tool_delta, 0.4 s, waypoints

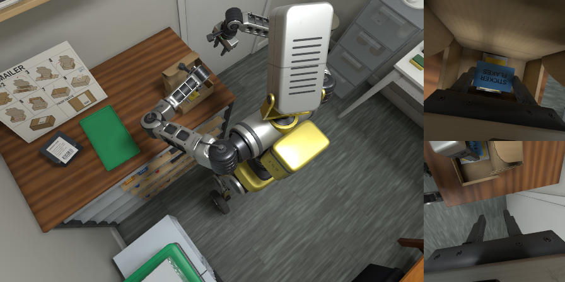R 76 843 770, -18 97 19, -66 -26 70, 40. L -65 980 652, -28 91 31, 74 -1 67, 79. Base. Camera 1921, 4 94 35, 100 -5 0

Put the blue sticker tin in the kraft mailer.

R500500499500500501500 L484498539500500499518 B500500500
